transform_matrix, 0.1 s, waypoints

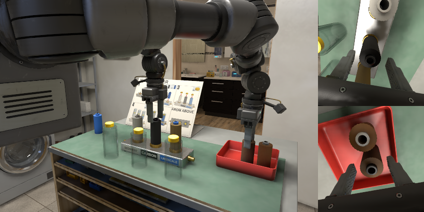R 666 -309 108, 1 0 -100, -98 -19 -1, 60. L 520 4 165, 0 0 -100, 98 19 0, 60. Base. Camera -55 -561 402, 71 67 -23, 69 -73 -1
right matrix: 0.189 -0.982 0.006 0.666 -0.982 -0.189 0.003 -0.309 -0.002 -0.006 -1.000 0.108; gripper: 0.060
left matrix: -0.190 0.982 0.004 0.520 0.982 0.190 0.000 0.004 -0.001 0.004 -1.000 0.165; gripper: 0.060
base: 0.000 0.000 0.000

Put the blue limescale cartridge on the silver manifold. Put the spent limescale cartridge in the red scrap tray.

right matrix: 0.202 -0.979 0.003 0.660 -0.979 -0.202 0.006 -0.302 -0.005 -0.004 -1.000 0.168
left matrix: -0.181 0.983 -0.001 0.514 0.983 0.181 -0.001 0.053 0.000 -0.001 -1.000 0.205
